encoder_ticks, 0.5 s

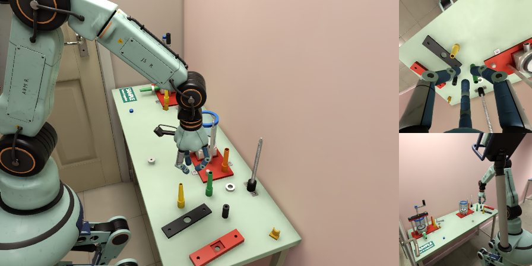R joints 17 4 116 5 48 -50, 378 -112 149, 1 0 -100, 87 50 1, 23, tips 0 -19 147, 17 10 146, -17 9 147. Torso joints 107. Base. Camera 158 -691 741, 31 73 -60, 93 -36 3
2242,2090,3363,2105,2597,1481,23,0,-19,147,17,10,146,-17,9,147,107,0,0,2048

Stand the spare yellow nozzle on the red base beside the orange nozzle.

2283,2082,3442,2120,2533,1425,23,0,-20,147,16,9,146,-17,9,147,107,0,0,2048
